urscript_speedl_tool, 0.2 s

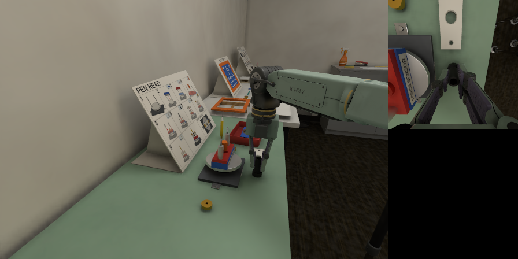R 186 340 559, 0 100 0, 94 0 -34, 17. Camera 1186, -1 38 92, 100 2 0

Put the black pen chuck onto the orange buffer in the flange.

speedl(in_tool([0.000, 0.000, -0.035, 0.00, 0.00, 0.00]), a=5)
rq_move(254)
